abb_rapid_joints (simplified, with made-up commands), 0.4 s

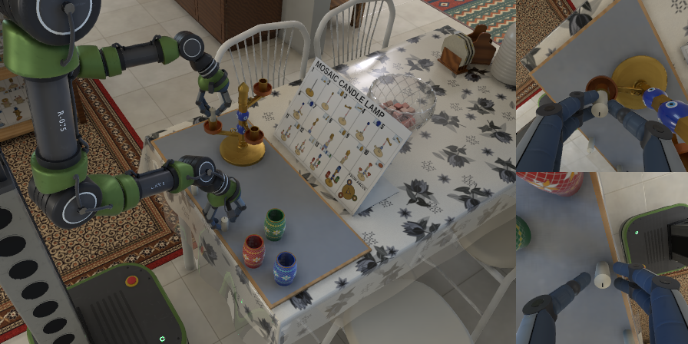R joints -13 -16 85 -27 -34 -138, 384 -179 814, 0 0 -100, -98 18 0, 29, tips 0 -23 145, 12 22 146, -12 23 146. L joints -8 2 87 21 -58 141, 524 131 928, -1 5 -100, 76 -64 -4, 10, tips 0 14 145, 12 -13 147, -12 -13 146. Torso joints 825. Base. Camera -29 -922 1892, 40 57 -72, 84 -54 3
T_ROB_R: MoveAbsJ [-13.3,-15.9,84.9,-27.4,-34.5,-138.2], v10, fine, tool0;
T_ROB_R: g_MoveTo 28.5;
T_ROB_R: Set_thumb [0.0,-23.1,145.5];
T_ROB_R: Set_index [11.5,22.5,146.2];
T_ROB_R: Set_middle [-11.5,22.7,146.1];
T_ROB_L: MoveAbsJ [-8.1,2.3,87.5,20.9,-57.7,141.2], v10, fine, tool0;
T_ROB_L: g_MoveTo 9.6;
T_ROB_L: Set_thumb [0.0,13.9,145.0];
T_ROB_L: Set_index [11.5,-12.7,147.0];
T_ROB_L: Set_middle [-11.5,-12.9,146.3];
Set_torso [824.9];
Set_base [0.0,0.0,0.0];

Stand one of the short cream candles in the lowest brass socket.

T_ROB_R: g_MoveTo 29.1;
T_ROB_R: Set_thumb [0.0,-23.4,145.5];
T_ROB_R: Set_index [11.5,23.4,146.2];
T_ROB_R: Set_middle [-11.5,23.8,146.1];
T_ROB_L: MoveAbsJ [-8.2,2.5,85.1,21.4,-55.5,140.3], v40, fine, tool0;
T_ROB_L: g_MoveTo 0.0;
T_ROB_L: Set_thumb [0.0,3.3,140.9];
T_ROB_L: Set_index [11.5,-2.8,143.1];
T_ROB_L: Set_middle [-11.5,-4.6,142.9];
